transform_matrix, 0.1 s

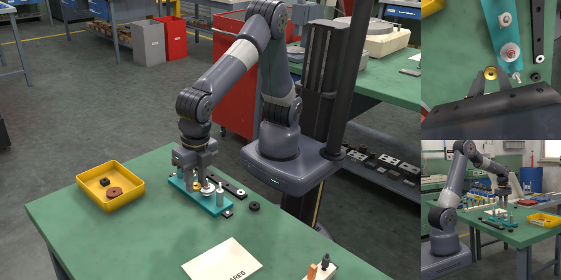R 532 93 912, 1 0 -100, -100 1 -1, 28. Base. Camera 999 660 1475, -58 -64 -51, -74 67 1
matrix: -0.006 -1.000 0.007 0.532 -1.000 0.006 -0.002 0.093 0.002 -0.007 -1.000 0.912; gripper: 0.028
base: 0.000 0.000 0.000

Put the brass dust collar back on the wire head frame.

matrix: -0.006 -1.000 0.001 0.492 -1.000 0.006 -0.003 0.080 0.003 -0.001 -1.000 0.922; gripper: 0.001
